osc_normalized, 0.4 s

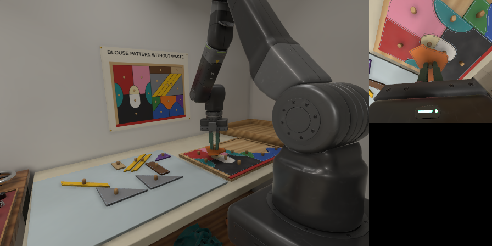R 497 -137 876, 0 0 -100, -79 -62 0, 12. Base. Camera -90 387 1128, 83 -53 -18, -55 -84 -4

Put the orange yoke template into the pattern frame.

[-0.085, -0.696, -0.003, 0.009, 0.007, -0.688, 1.00, 0.000, 0.000, 0.000]
